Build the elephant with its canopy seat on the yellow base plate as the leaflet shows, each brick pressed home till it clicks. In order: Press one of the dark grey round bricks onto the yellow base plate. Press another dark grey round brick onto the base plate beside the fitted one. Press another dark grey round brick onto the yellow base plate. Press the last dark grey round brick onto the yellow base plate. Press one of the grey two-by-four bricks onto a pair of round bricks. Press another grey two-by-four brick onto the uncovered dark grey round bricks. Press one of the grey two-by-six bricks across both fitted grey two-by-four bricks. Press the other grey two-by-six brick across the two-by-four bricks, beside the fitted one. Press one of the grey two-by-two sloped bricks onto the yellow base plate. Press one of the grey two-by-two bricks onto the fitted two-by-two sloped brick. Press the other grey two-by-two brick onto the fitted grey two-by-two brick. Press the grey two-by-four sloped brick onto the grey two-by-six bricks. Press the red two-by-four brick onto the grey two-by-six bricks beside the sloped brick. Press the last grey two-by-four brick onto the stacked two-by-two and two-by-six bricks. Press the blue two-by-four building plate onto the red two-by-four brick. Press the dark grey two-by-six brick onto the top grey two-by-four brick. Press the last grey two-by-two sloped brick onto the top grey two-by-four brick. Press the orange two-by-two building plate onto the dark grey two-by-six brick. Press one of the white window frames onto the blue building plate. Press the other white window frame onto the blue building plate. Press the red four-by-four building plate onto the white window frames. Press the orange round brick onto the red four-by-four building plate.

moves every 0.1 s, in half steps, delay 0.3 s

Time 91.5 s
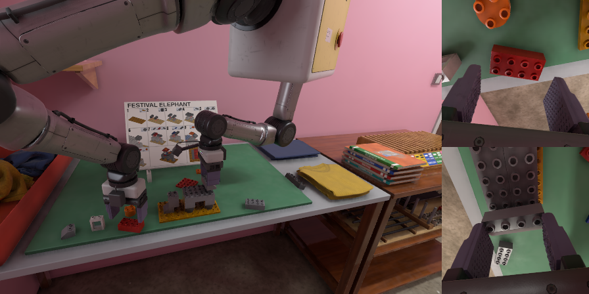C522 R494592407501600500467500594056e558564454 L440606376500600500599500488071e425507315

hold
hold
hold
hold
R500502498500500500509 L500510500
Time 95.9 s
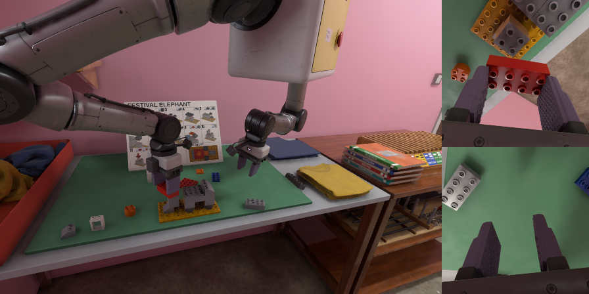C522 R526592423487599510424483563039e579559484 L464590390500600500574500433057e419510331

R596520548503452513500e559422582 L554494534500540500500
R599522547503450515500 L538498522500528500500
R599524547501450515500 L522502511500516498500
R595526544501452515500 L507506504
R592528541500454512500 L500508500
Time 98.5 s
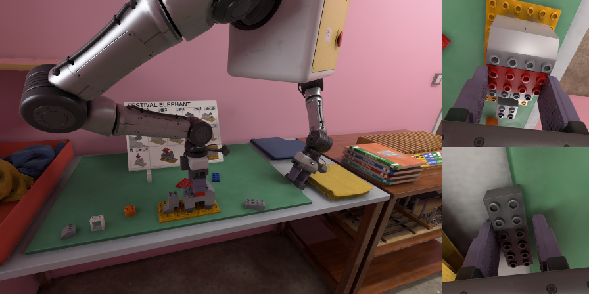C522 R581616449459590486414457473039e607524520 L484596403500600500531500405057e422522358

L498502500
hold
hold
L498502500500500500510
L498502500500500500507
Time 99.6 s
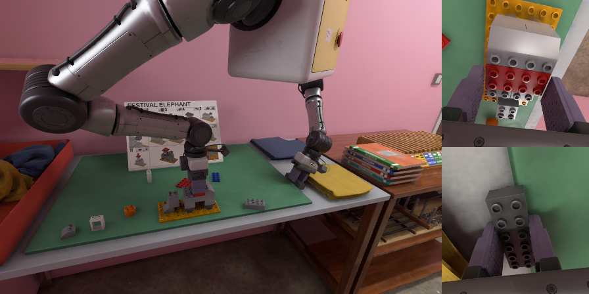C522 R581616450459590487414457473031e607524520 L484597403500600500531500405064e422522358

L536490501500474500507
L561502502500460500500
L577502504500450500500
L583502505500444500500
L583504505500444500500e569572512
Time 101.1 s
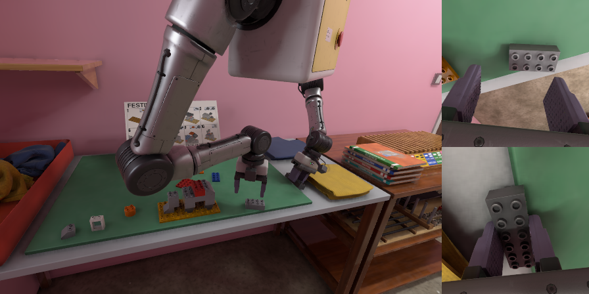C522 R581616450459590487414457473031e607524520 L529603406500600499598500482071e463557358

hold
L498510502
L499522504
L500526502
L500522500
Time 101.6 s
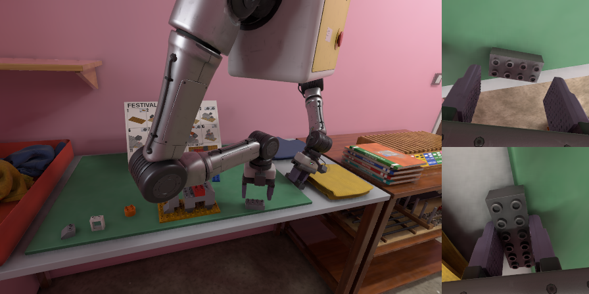C522 R581616450459590487414457473031e607524520 L534606406500600500600500492071e468559357

L500516500
L500510500
hold
L500502500
L500502500500500500460
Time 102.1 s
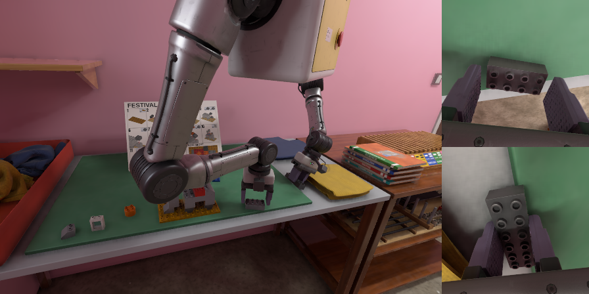C522 R581616450459590487414457473031e607524520 L533611406500600500600500492071e469559356

L500500500500500500460
L500500500500500500460
hold
L498500500500500500460
L500500500500500500460
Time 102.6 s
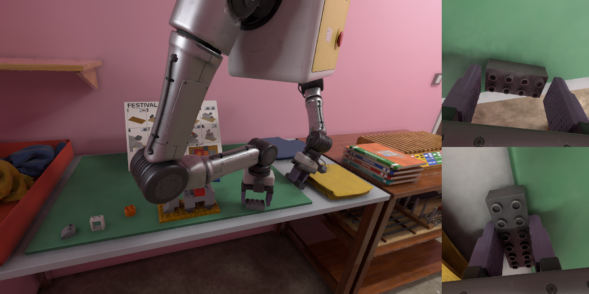C522 R581616450459590487414457473031e607524520 L533612406500600500600500492071e469559356

L500500500500500500490
L500500500500500500490
L500500500500500500490
hold
L500502500
hold
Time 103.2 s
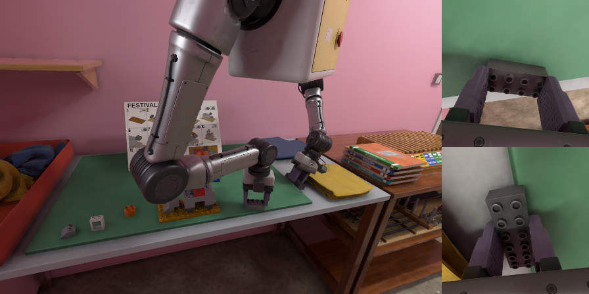C522 R581616450459590487414457473031e607524520 L533612406500600500600500492057e469559356

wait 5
L500484500e493498507
L498464500
L486452499500498500500
L468450495500494500500
L448438493500490500500
L432424492500488500500
L424418492500486500500e441470478
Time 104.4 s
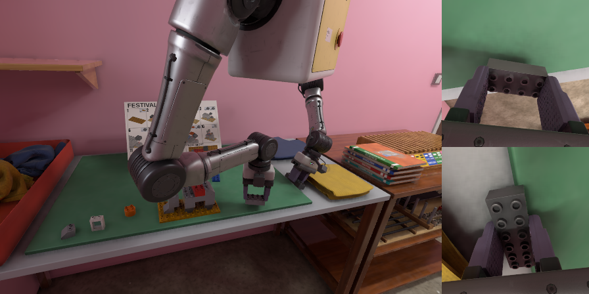C522 R581616450459590487414457473031e607524520 L532606406500600500600500492057e467558357

L418422491500486500500
L410438490498484500500
L402460488498482500500
L395482486500480502500
L390500488500480502500
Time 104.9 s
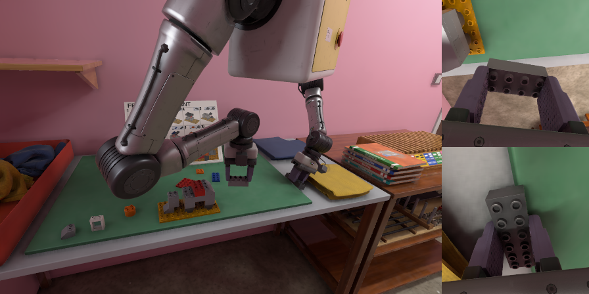C522 R581616450459590486414457473031e607524520 L517589404500600501600500502057e454552350

L388512487500480500500
L390518488500480500500e456440438
L405530486500482500500e467450450
L424538490500486500500
L454538495
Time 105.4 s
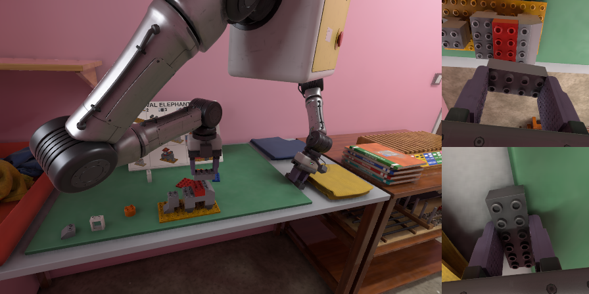C522 R581616450459590486414457473031e607524520 L490582401500600500598500519057e440538335

L480532498502496500500
L494522499
L500514500
L500508500
L502506500
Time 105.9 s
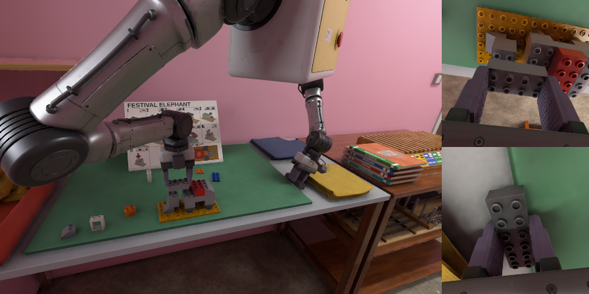C522 R581616450459590487414457473031e607524520 L471591399501600500595499531057e435531326

hold
hold
hold
L500504500500500500508
L500508500
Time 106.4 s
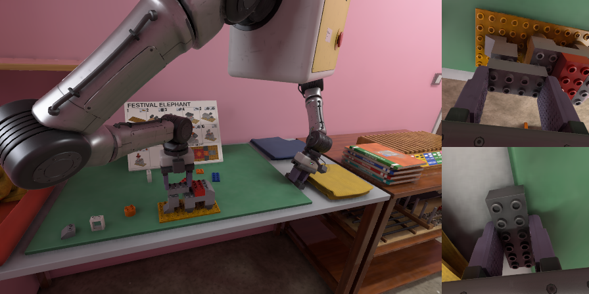C522 R581616450459590487414457473031e607524520 L471594399500600500595500531057e436531326

L500510500
L500510500
L500516500
L500524500
L500524500
L500520500
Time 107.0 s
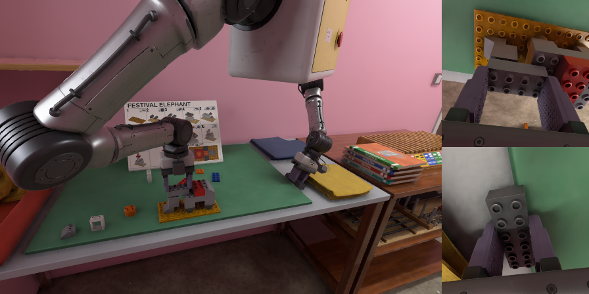C522 R581616450459590487414457473031e607524520 L470595399500600500595500531057e436532326

L500512500
L500504500
L500502500
hold
hold
L500502500500500500510
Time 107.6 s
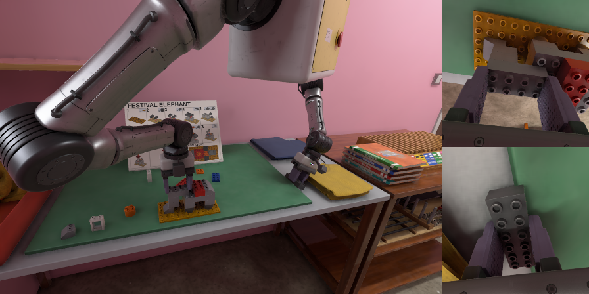C522 R581617450459590487414457473031e607524520 L470597399500600500595500531057e437533326

L500502500500500500507
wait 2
L498500500
L500482500
L502464502500502500500
L510466520500504500500
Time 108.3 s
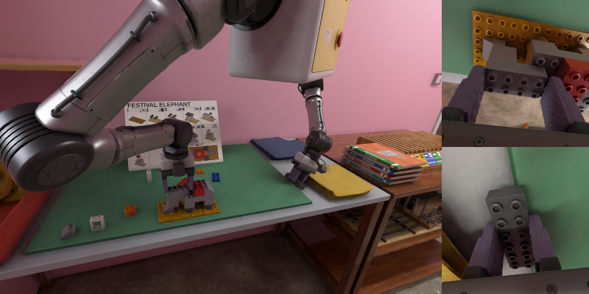C522 R581616450459590487414457473031e607524520 L470597399500600500595500531064e437533326

L522482543500506500475
L538492571500508500500e504534580
L547496587500510500500
L550504594500512500500
L550512592500512500500
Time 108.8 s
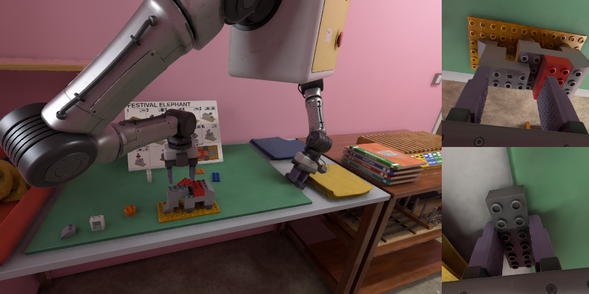C522 R581616450459590487414457473031e607524520 L474591404500600500596500528051e436534330

L549524590500512500500
L547534589500512500500
L547540587500512500500e540522592
L548542585500510500500e541516588
L543540578502510500500
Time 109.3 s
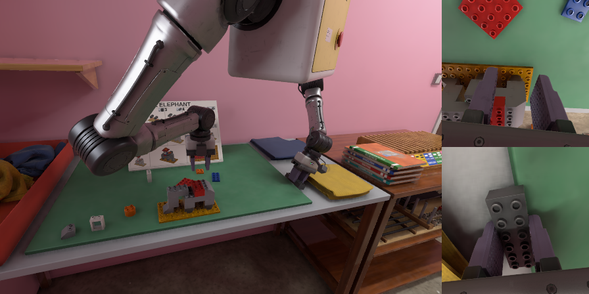C522 R581616450459590487414457473031e607524520 L485593426500600500598500519039e442544357

L537538569502510500500
L526530550
L516520532500504500500
L507510514
hold
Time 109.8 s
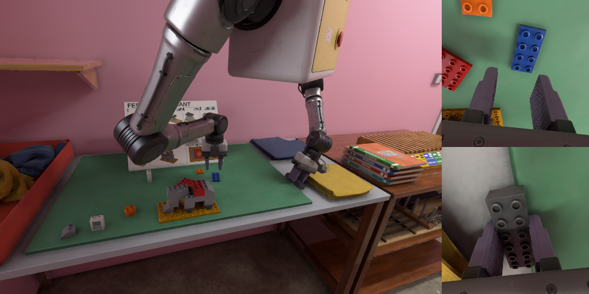C522 R581616450459590487414457473031e607524520 L497604448500600500600500509039e453548379

hold
hold
L500514500
L502530500
L502538498
L502534498
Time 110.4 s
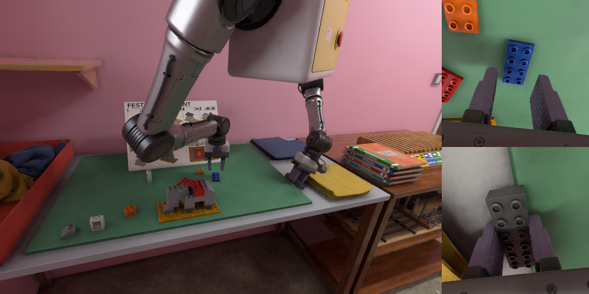C522 R581616450459590487414457473031e607524520 L499606452500600500600500507039e456549383

L500526500
L500516500
hold
L500502500
L500500500500500500461
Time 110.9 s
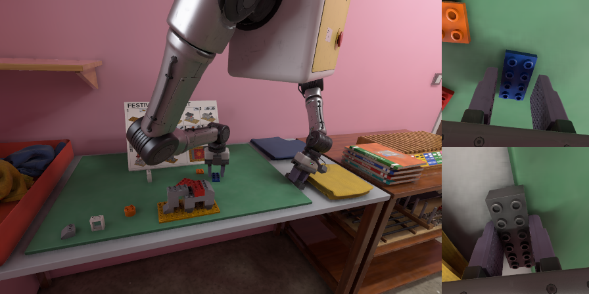C522 R581616450459590487414457473031e607524520 L499614452500600500600500507039e459551383

hold
L500500500
hold
hold
hold
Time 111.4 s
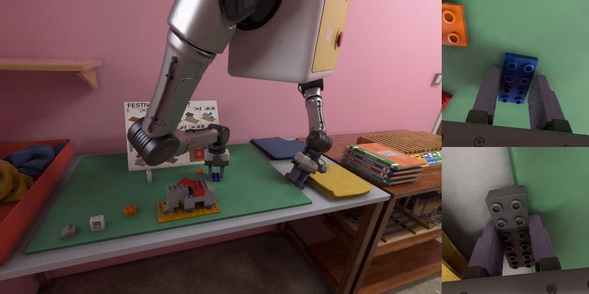C522 R581616450459590487414457473031e607524520 L499615452500600500600500507030e460551383

hold
L500502500
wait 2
L500484500
L498464498
L493454482500498500500
L487454463500494500500e468492469
L483446435500490500500e458490446
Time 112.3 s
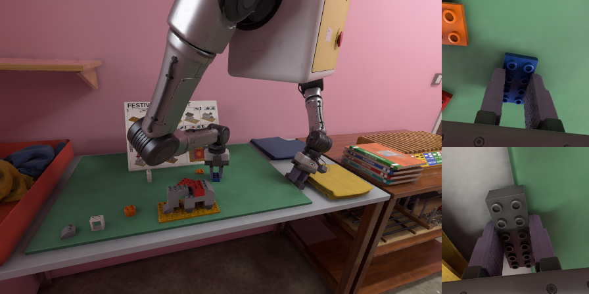C522 R581616450459590487414457473031e607524520 L499614452500600500600500507025e459551383

L478434418500488500500
L474428409498488500500
L472432406498486500500
L472450400498484500500
L471474394500484500500
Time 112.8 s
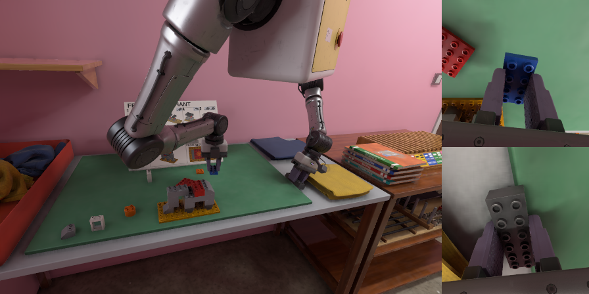C522 R581616450459590486414457473031e607524520 L496600440500600501599500513025e450548372

L473494394500486500500e475474395
L474504407498488500500
L481508433498490500500
L488508459500492500500
L496508481
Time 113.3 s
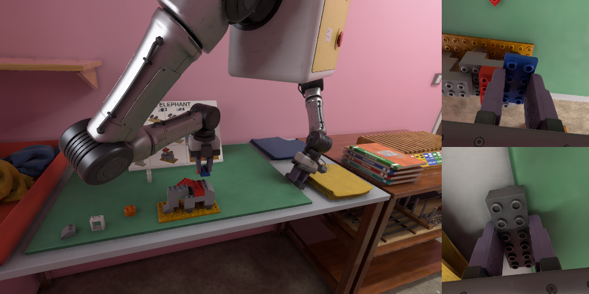C522 R581616450459590486414457473031e607524520 L489589414500600501597500526025e442543346

L497508493
L500508500
L500506500
hold
hold
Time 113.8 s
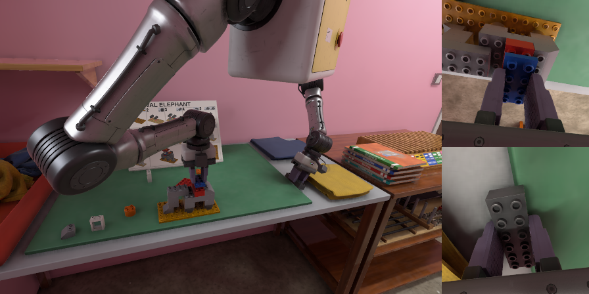C522 R581616450459590487414457473031e607524520 L486591403500600500595500532025e441540335

hold
L500502502500500500508
L498502502
L498504502
L498506500
L500510500
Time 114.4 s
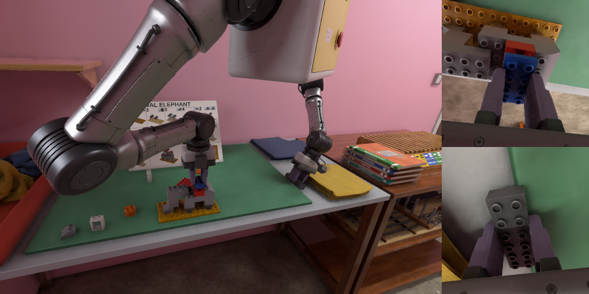C522 R581616450459590487414457473031e607524520 L486592403500600500595500531025e441540335

L500512500
L502520500
L500530500
L500530500
hold
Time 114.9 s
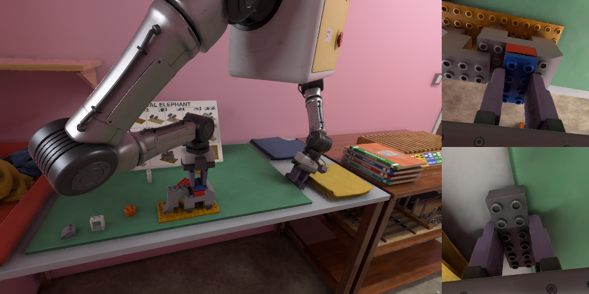C522 R581616450459590487414457473031e607524520 L485594403500600500595500531025e441540335

L500516500
L500504500
L500502500
hold
hold
hold
